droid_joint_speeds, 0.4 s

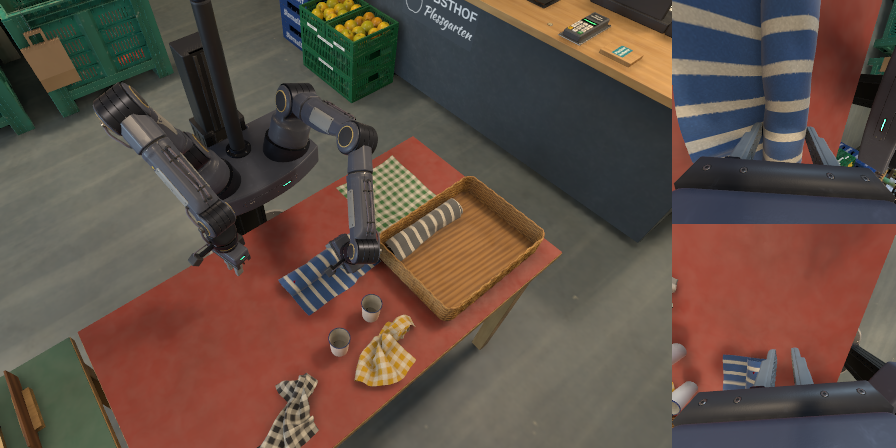R joints 3 19 -1 109 -25 53 87, 419 -267 171, 1 0 -100, -97 -25 -1, 20. L joints -7 79 17 51 -23 94 -59, 488 25 35, -58 1 -81, -81 1 58, 62. Torso joints 533. Base. Camera 1085 -428 1216, -47 36 -80, 62 78 -1

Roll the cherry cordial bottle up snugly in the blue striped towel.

[0.00, 0.00, 0.00, 0.00, 0.00, 0.00, 0.00, 0.82, 0.00, 0.00, 0.00, -0.01, 0.00, 0.01, 0.00, 0.46, 0.000, 0.000, 0.000, 0.000]
